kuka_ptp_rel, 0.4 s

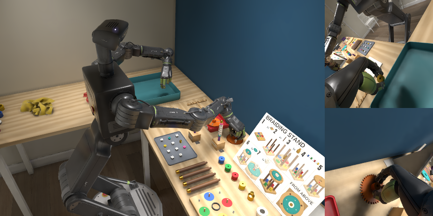R joints 69 9 -80 40 34 -81 98, 660 -194 29, 0 0 -100, 51 -86 0, 26, tips 16 27 124, 24 68 125, 6 69 125, -10 40 65, -21 39 59. L joints 87 52 -101 62 -52 94 65, 468 352 130, -2 0 -100, 54 84 -1, 17, tips 15 -29 124, 23 -60 126, 7 -61 125, -10 -43 56, -22 -41 51. Torso joints 421. Base. Camera -183 -1013 983, 35 75 -57, 90 -43 -1

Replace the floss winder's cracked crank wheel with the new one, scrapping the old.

R: PTP_REL {A1 -0.06, A2 -0.14, A3 -0.01, A4 -0.27, A5 -0.03, A6 0.16, A7 -0.02}
R: GRIP(21.9)
R: SET_thumb({thumb_x 0.0, thumb_y 3.7, thumb_z -0.2})
R: SET_index({index_x 0.0, index_y -4.7, index_z -0.1})
R: SET_middle({middle_x 0.0, middle_y -4.2, middle_z -0.1})
L: GRIP(1.7)
